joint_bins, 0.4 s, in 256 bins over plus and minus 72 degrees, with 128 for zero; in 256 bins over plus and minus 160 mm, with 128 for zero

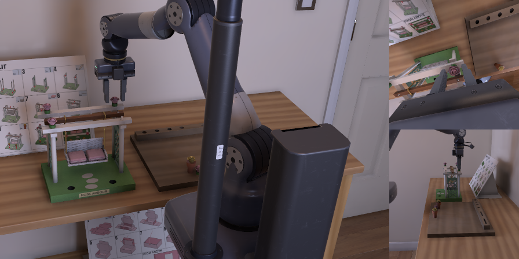R joints -21 47 62 0 72 20, 577 199 236, -1 0 -100, 2 -100 0, 38. Torso joints 567. Base. Camera -956 584 1021, 80 -34 -49, -35 -93 8

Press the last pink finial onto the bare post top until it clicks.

132 118 141 128 125 101 91 128 128 128 128
